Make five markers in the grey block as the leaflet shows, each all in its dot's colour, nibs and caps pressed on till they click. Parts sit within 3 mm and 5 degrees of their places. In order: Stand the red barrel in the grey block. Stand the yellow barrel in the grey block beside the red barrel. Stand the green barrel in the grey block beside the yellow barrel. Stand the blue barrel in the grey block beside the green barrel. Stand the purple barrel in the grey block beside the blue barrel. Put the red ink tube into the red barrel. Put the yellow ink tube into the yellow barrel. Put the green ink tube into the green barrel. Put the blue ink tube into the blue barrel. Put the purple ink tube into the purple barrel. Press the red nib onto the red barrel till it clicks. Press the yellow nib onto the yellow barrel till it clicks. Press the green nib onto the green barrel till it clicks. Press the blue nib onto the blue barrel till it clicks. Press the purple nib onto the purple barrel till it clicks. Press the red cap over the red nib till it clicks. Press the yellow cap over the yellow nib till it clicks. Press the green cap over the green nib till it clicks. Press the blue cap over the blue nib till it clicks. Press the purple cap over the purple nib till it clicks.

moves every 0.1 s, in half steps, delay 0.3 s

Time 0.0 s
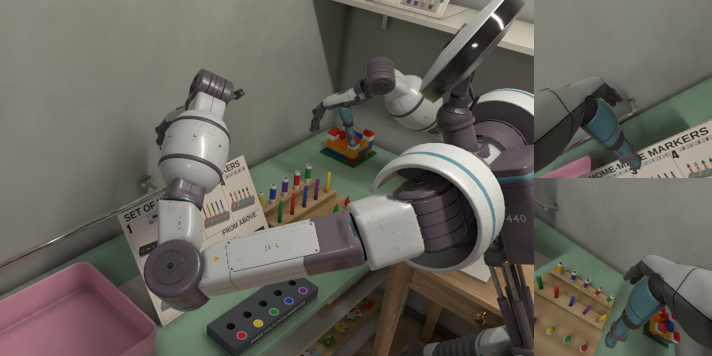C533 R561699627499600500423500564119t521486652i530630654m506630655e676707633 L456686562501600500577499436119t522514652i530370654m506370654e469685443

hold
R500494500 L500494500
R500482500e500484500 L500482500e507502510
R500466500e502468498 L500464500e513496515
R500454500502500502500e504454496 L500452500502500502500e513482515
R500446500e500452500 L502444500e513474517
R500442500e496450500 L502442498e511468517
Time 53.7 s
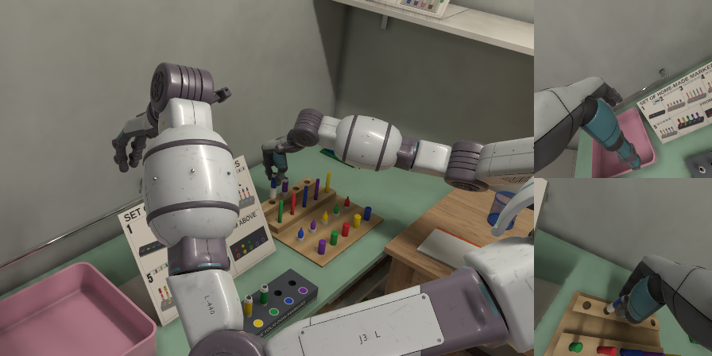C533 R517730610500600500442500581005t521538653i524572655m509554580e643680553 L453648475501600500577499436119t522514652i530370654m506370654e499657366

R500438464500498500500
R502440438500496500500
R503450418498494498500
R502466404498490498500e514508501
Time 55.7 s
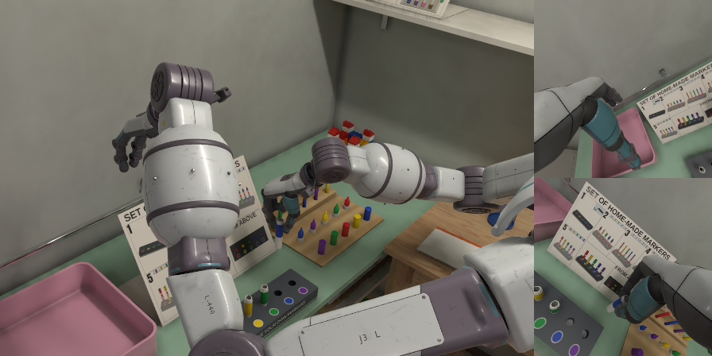C533 R519714525502600500417502555005t521538653i524572655m509555579e646693543 L453648475501600500577499436119t522514652i530370654m506370654e499657366

R502516466500500500500
R501510484t502510498m500501500
hold
hold
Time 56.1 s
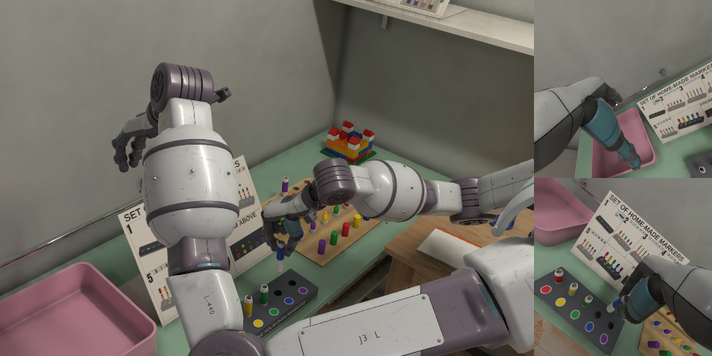C533 R519717508503600500416502554005t521538653i524572655m509555579e643697537 L453648475501600500577499436119t522514652i530370654m506370654e499657366

hold
R500510500
R500520500
R502532500
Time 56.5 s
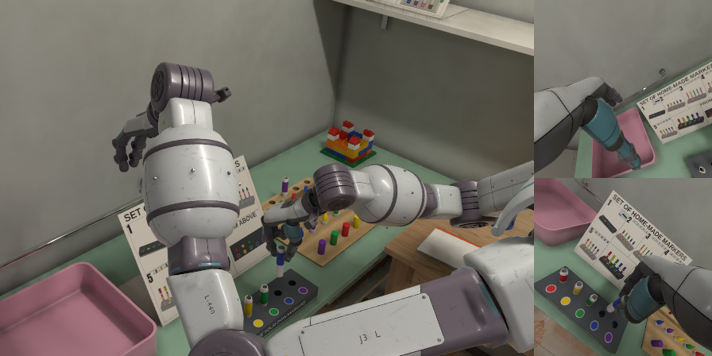C533 R519718506503600500416502554006t522538653i524573655m509556579e642698536 L453648475501600500577499436119t522514652i530370654m506370654e499657366

R502540502
R500546500
R500544500
R500536500
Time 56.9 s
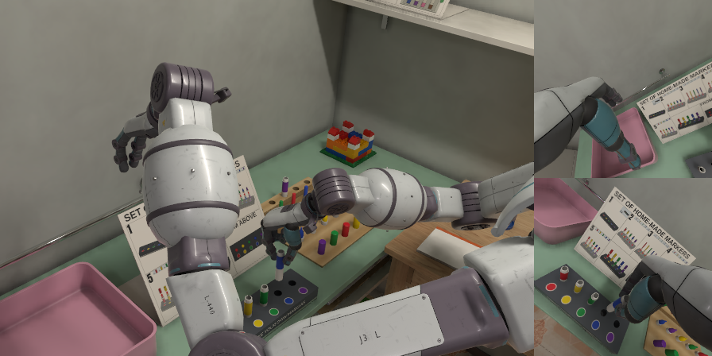C533 R519722506503600500416503554006t522538653i524573655m509556579e644699535 L453648475501600500577499436119t522514652i530370654m506370654e499657366

R500522500e506502500
R500510500
hold
hold
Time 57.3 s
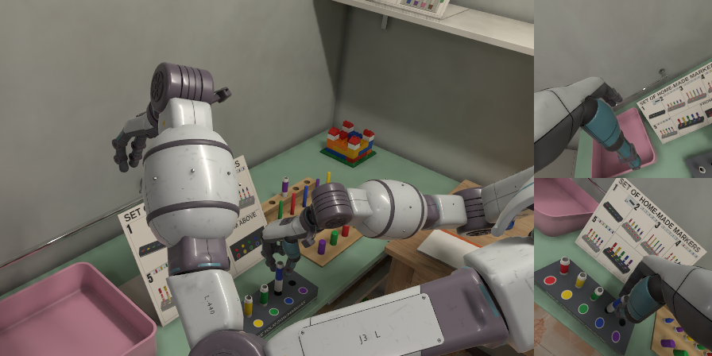C533 R519732506503600500416503554006t522538653i524573655m509556579e646702533 L453648475501600500577499436119t522514652i530370654m506370654e499657366

hold
R500504498
R500510498
R500514500
R500518500
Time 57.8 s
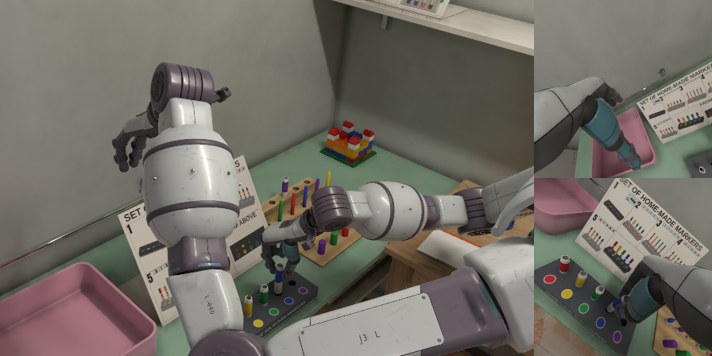C533 R519733506503600500416502554006t522538653i524573655m509556579e647702533 L453648475501600500577499436119t522514652i530370654m506370654e499657366

R500526500
R500532500
R502528500
R500520500
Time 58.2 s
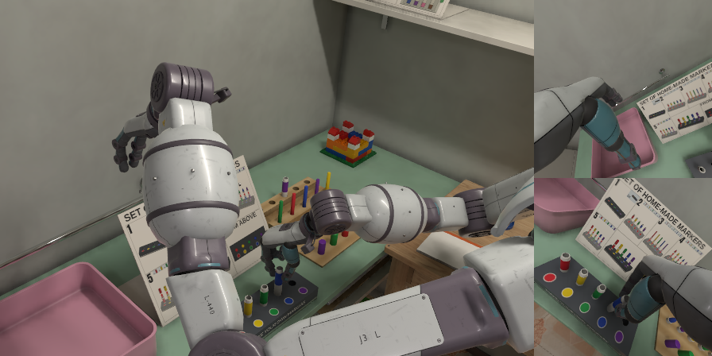C533 R519736506503600500416503554006t522538653i524573655m509556579e647702532 L453648475501600500577499436119t522514652i530370654m506370654e499657366

hold
hold
hold
R500502500t502507498i501494498
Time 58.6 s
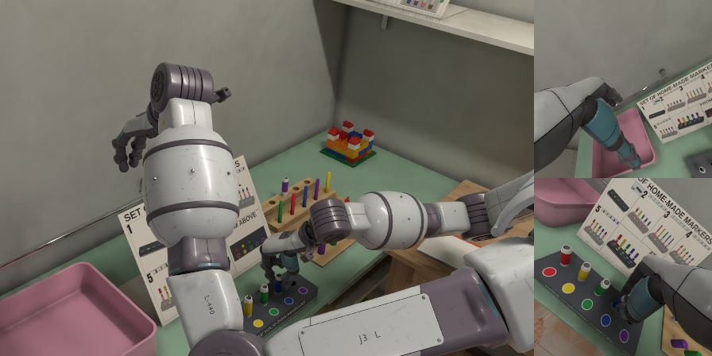C533 R519742506503600500416503554006t522538653i524573655m509556579e649704531 L453648475501600500577499436119t522514652i530370654m506370654e499657366

Rt500502499i500498499
Rt500499500i500501500
hold
R500500500t500499500i500501500
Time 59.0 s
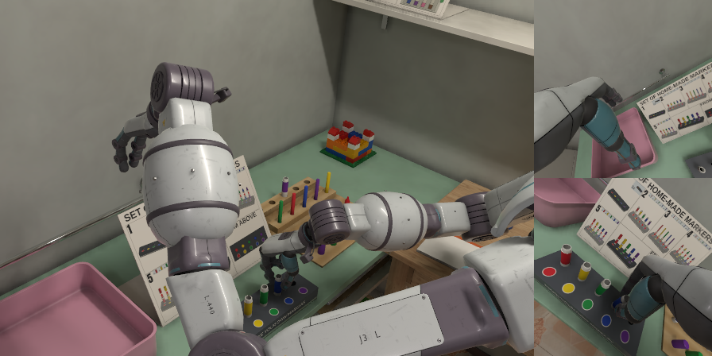C533 R519742506503600500416502554006t522538653i524573655m509556579e649704531 L453648475501600500577499436119t522514652i530370654m506370654e499657366

R500496500t500499500i500501500
R500486500t500497500i499503500
R500470500t500494500i499508500m500499503
R500452506t500492500i498511500m500497505e489482517
R501440518t500491500i498512500m500499509
R503450552500502500500t500493500i499509500m500500508
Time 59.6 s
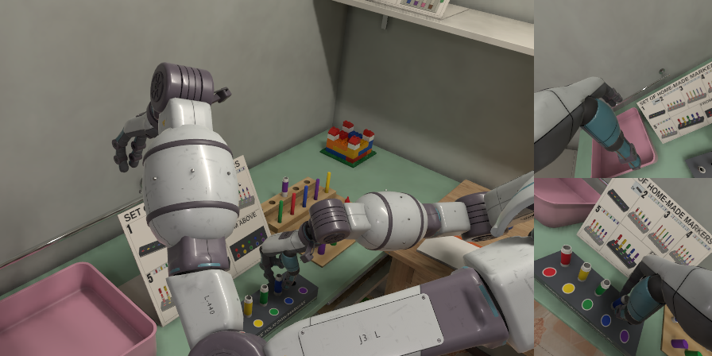C533 R519741506503600500416502554010t521535653i524575655m509556579e649704531 L453648475501600500577499436119t522514652i530370654m506370654e499657366

R505470584500504498500t500496500
R506480603500506500500t500499500m500500503
R505488607500510500500m500500503e524474538
R507494605500512500500e522476533
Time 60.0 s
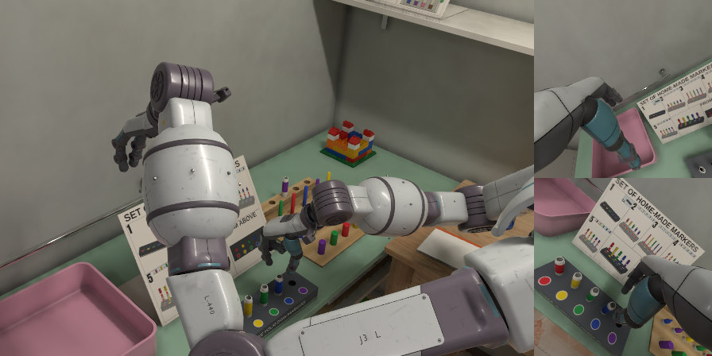C533 R520730511502600500416502555025t521525653i522589655m509554588e648700536 L453648474501600500577499436119t522514652i530370654m506370654e499657366

R505492605500512502500m500501502e520478529
R505494605500514502500e519480523
R507498607502516502500e515482521
R507498605502516502500e511482519
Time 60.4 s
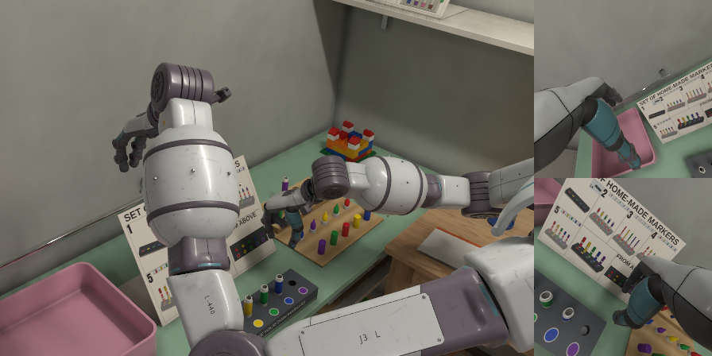C533 R521727534503600500420503560028t521524653i522591655m509554592e653694543 L453648475501600500577499436119t522514652i530370654m506370654e499657366

R507500605502516500500e509482519
R505496605502516502500e505482516
R506500603502516502500e503482516
R508502603502514502500
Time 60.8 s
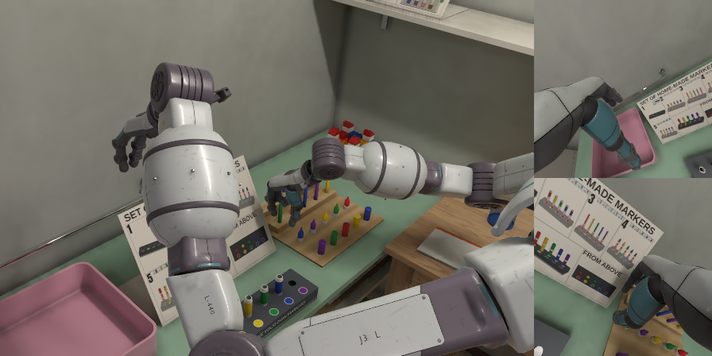C533 R523726557502600499427502569028t521524653i522591655m509555593e656690548 L453648475501600500577499436119t522514652i530370654m506370654e499657366

R505500605502512502500
R505500605502512500500
R505502605502510500500
R505504605502506502500
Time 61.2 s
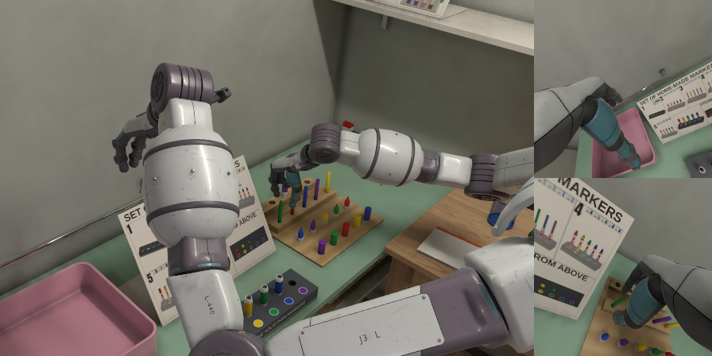C533 R524726580501600499436501577028t521524653i522591655m509555593e656686552 L453648475501600500577499436119t522514652i530370654m506370654e499657366

R506504603502504502500
R506506595e485474515
R505508582e485476513
R505516554e488488505
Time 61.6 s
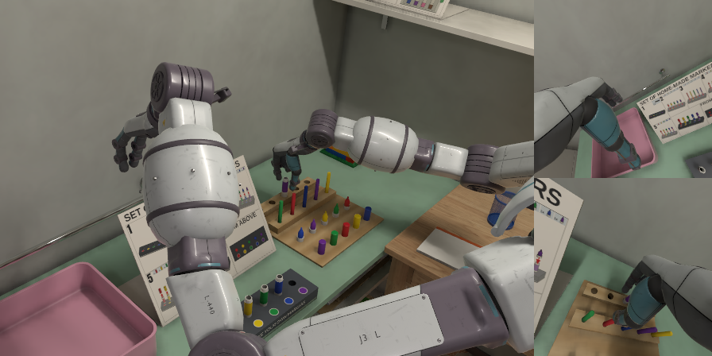C533 R525726603500600499441501581028t521524653i522591655m509555593e654682555 L453648475501600500577499436119t522514652i530370654m506370654e499657366

R500522524e494500500
R500516506
R500506500
hold
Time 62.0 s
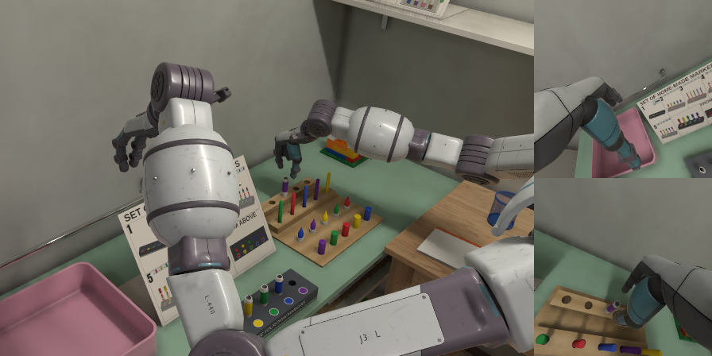C533 R527728621500600499442501581028t521524653i522591655m509555593e650677557 L453648475501600500577499436119t522514652i530370654m506370654e499657366

hold
hold
hold
R498510500t500504500i500496500
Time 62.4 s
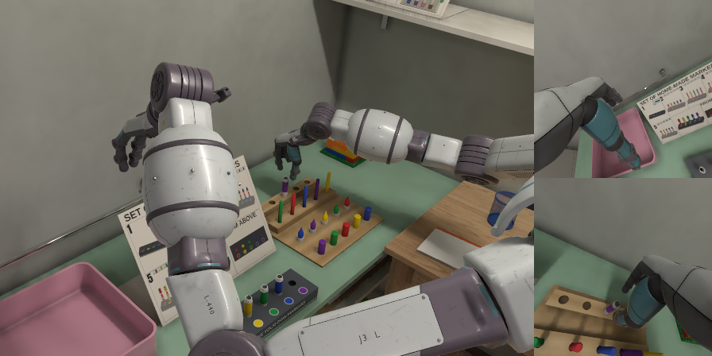C533 R527730622500600500442500581028t521524653i522591655m509555593e650677557 L453648475501600500577499436119t522514652i530370654m506370654e499657366

R500520500t500506500i500494500
R500532500i500494500
R500538502t500505500i501494500
R500538500t500504500i501494500
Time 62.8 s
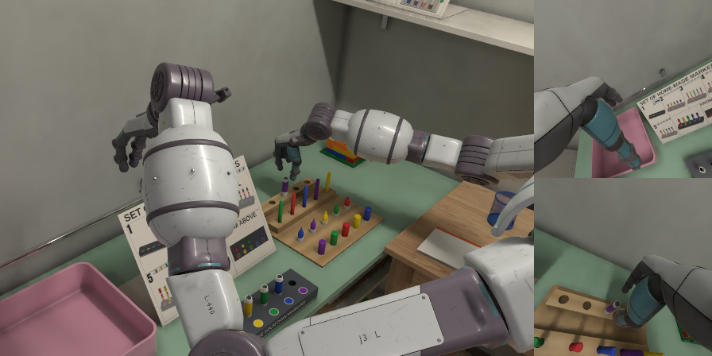C533 R526731622500600500442500581027t521525653i522590655m509555593e650678557 L453648475501600500577499436119t522514652i530370654m506370654e499657366

R500532500t500504500i501494500
R500520500t500505500i501494500
R500510498t500505500i501494500
R500504500t500505500i501494500
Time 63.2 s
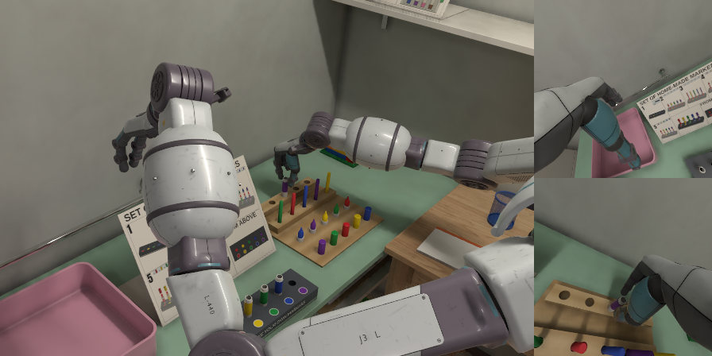C533 R527739622500600500442500581016t522532653i523582655m509555593e649680555 L453648475501600500577499436119t522514652i530370654m506370654e499657366

Rt499505500i500494500
Rt500501500i500498500
Rt500504498i500496498m500500499
Rt501508497i501492497m500499496
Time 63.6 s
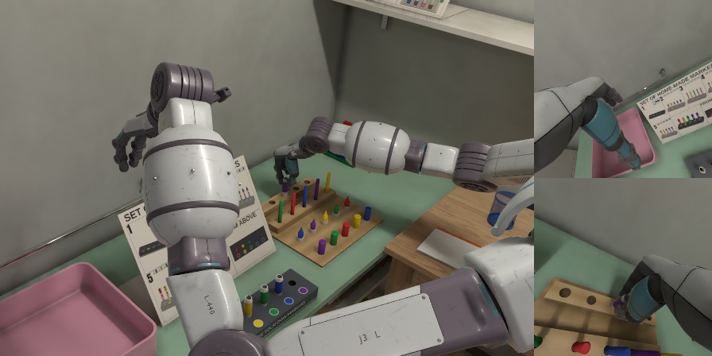C533 R526741621500600500442500581007t522537654i524575655m509555593e649681554 L453648475501600500577499436119t522514652i530370654m506370654e499657366

R500500500t501510497i501491497
R500488500m500500496
R500476500m500500496
R500464500m500500496
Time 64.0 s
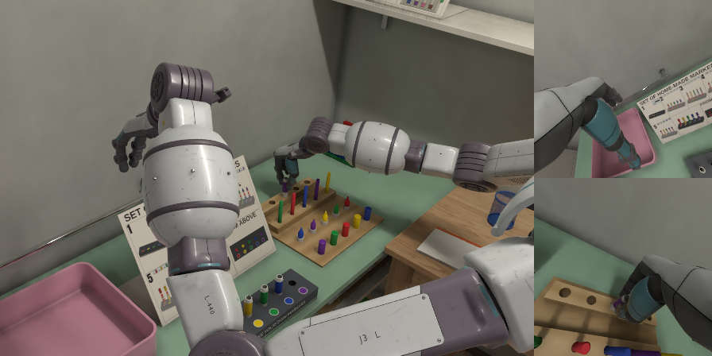C533 R526742622500600500442500581005t521538653i524574655m509555591e649681554 L453648475501600500577499436119t522514652i530370654m506370654e499657366

R500458500t502509498m500500496
R500460500
R498468500m500500496
R500484500
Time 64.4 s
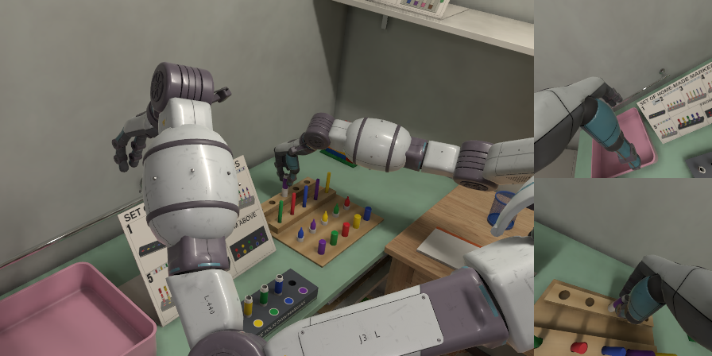C533 R527737621500600500442500581005t521539653i524573655m509554586e649680555 L453648475501600500577499436119t522514652i530370654m506370654e499657366

Rm500500497
Rm500501497
hold
R500498500
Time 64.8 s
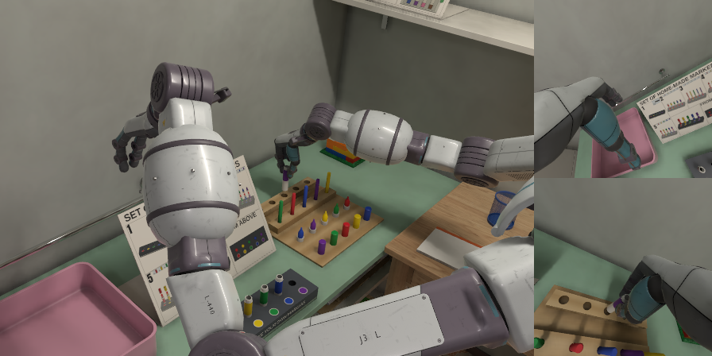C533 R526730621500600500442499581005t521539653i524574655m509554581e650678556 L453648475501600500577499436119t522514652i530370654m506370654e499657366

R500486498
R500470494
R499448480e509484513
R500438462
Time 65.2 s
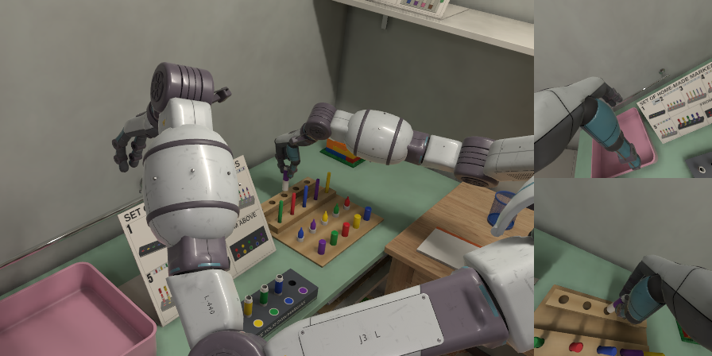C533 R527730621500600500442500581005t521539653i524574655m509555579e650678556 L453648475501600500577499436119t522514652i530370654m506370654e499657366

R500440438498496500500
R501452416498492498500
R502464404500490498500
R502476400500488500500
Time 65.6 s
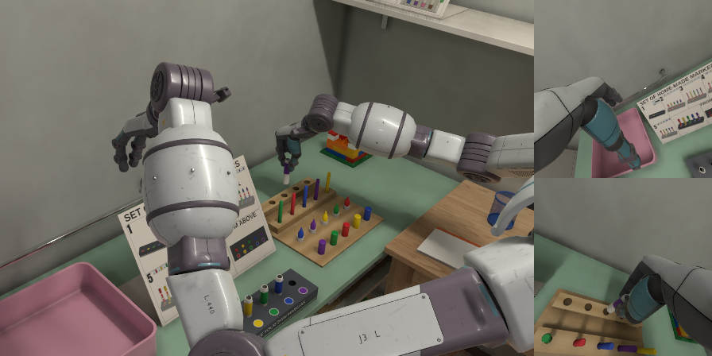C533 R527720617500600501442499581005t521539653i524574655m509555578e652676558 L453648475501600500577499436119t522514652i530370654m506370654e499657366

R503488396498486500500e520512495
R503494396498484498500e516512495
R503496396498484498500e512514493
R503502394498482500500
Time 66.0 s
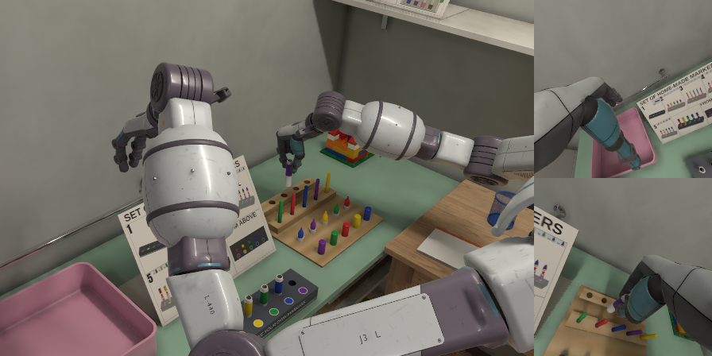C533 R527712597499600501436499577005t521539653i524574655m509555578e658678558 L453648475501600500577499436119t522514652i530370654m506370654e499657366

R501504396498482500500
R501506396498482500500
R503508396498484498500
R505508396500486498500
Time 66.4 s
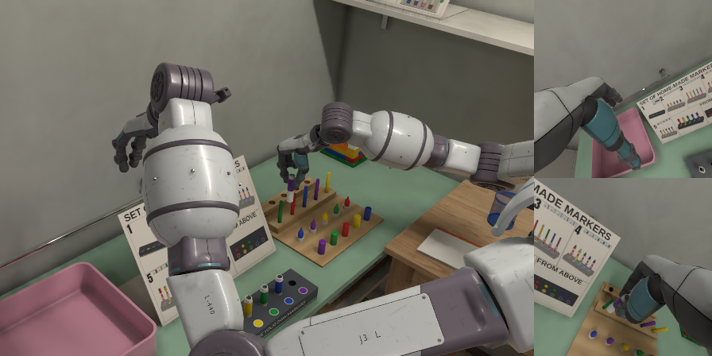C533 R528711575500600501428499569005t521539653i524574655m509555578e661682556 L453648475501600500577499436119t522514652i530370654m506370654e499657366

R503508396500486500500e495518486
R503510396498488500500e491518483
R502510398498492500500
R500510398498494500500
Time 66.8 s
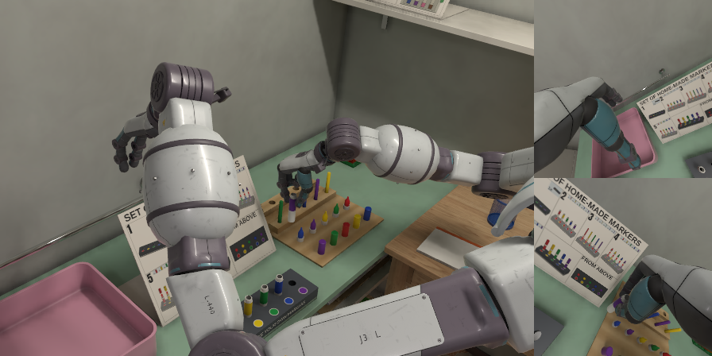C533 R528712552500600502420499560005t521539653i524574655m509555578e661686553 L453648475501600500577499436119t522514652i530370654m506370654e499657366

R502514406
R503514418
R502514442
R500516464
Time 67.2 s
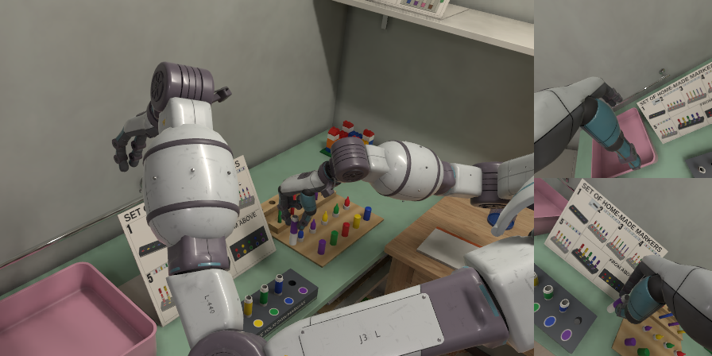C533 R529715529499600501416499554005t521539653i524574655m509555578e659692547 L453648475501600500577499436119t522514652i530370654m506370654e499657366

R499510484
hold
R500500502
hold
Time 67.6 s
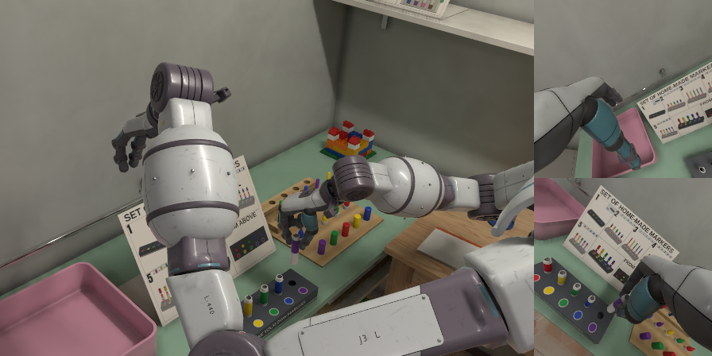C533 R529718516500600501416499554005t521539653i524574655m509555578e656697542 L453648475501600500577499436119t522514652i530370654m506370654e499657366

hold
R500508500
R500518500e506500502
R502532500
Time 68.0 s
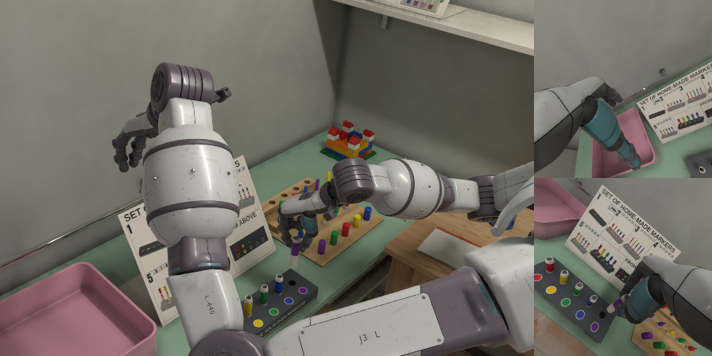C533 R529718515500600501416499554005t521539653i524574655m509555578e656697542 L453648475501600500577499436119t522514652i530370654m506370654e499657366

R502540500
R502546498
R500546500
R500536500
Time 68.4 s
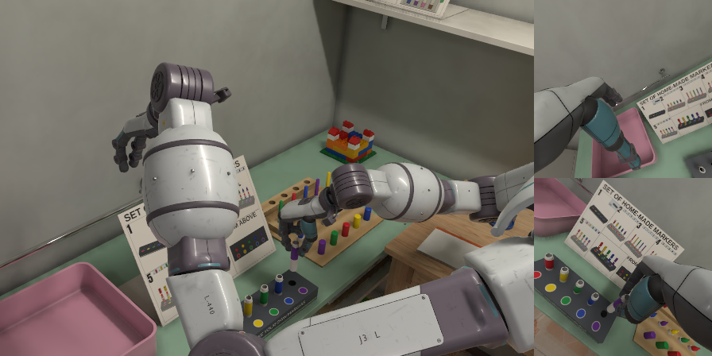C533 R529723515500600501416499554005t521539653i524574655m509555578e657697542 L453648475501600500577499436119t522514652i530370654m506370654e499657366

R500522500
R500512500
hold
hold
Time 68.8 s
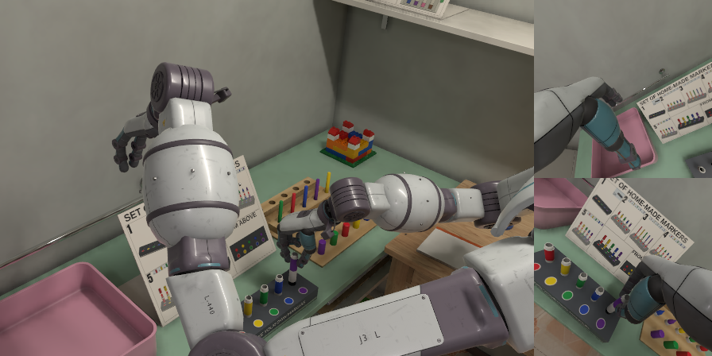C533 R529732515500600501416500554005t521539653i524574655m509555578e659700539 L453648475501600500577499436119t522514652i530370654m506370654e499657366

hold
R502504500502500500500
R502508500
R500514500
R500518500
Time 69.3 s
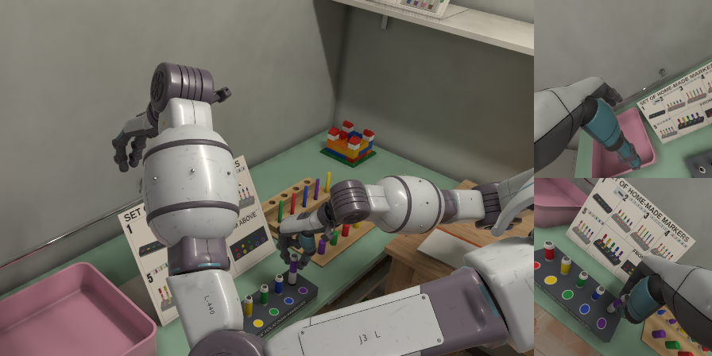C533 R529733515500600501416499554005t521539653i524574655m509555578e660700539 L453648475501600500577499436119t522514652i530370654m506370654e499657366

R500526500e504502498
R500530500e506502498
R500526500
R500520500
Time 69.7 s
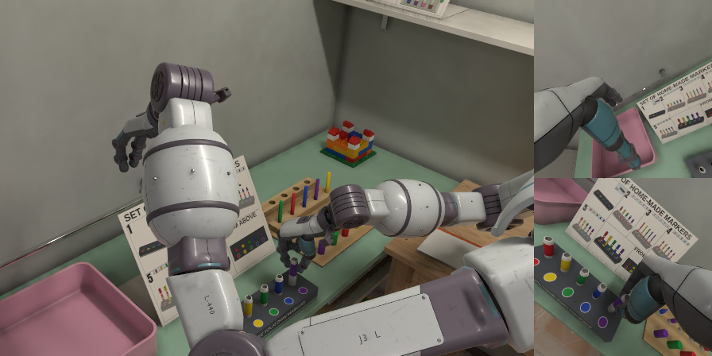C533 R529737515500600501416499554005t521539653i524574655m509555578e661701538 L453648475501600500577499436119t522514652i530370654m506370654e499657366

R500510500
hold
hold
Rt501504499i501495499
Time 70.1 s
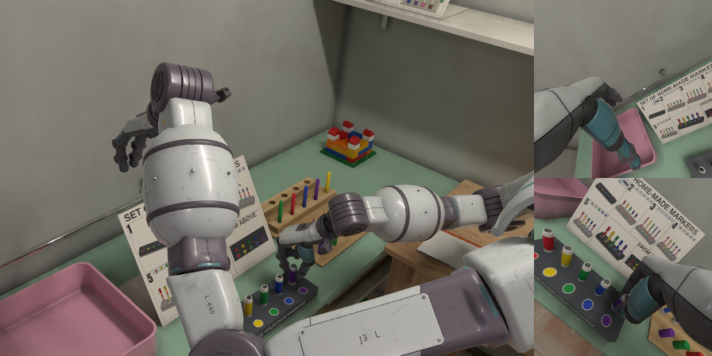C533 R529742516500600502416499554005t521539653i524574655m509555578e662702537 L453648475501600500577499436119t522514652i530370654m506370654e499657366

R500502500t501500500i500499500
Rt500499500i500501500
R500500500
R500498500t500499500i500501500
R500496500t500499500i500501500
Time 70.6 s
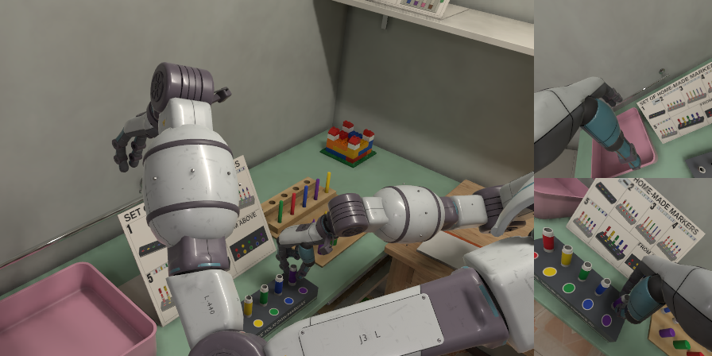C533 R529742516500600502416499554006t522538653i524574655m509555578e662702537 L453648475501600500577499436119t522514652i530370654m506370654e499657366

R500486500t500495500i499505500m500500501
R500472502t500492500i499510499m500500502
R500454506t500492500i499510499m500499509
R501444518t500496500i499507500m500499506
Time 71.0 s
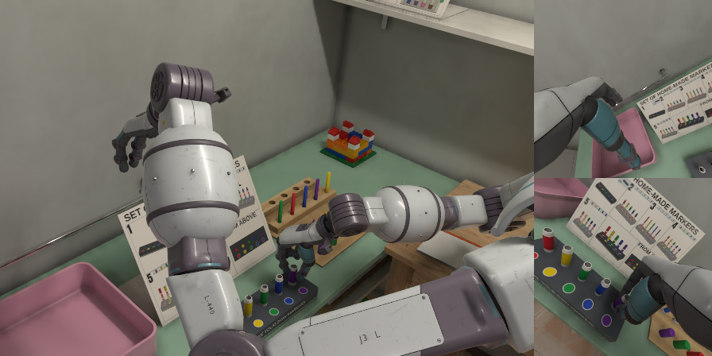C533 R529742516500600502416499554008t521537653i524576655m509555578e662702537 L453648475501600500577499436119t522514652i530370654m506370654e499657366

R501454552500504500500m500500508e500472530
R503472586500508500500m500500507
R503484604498512498500
R503488604498516500500
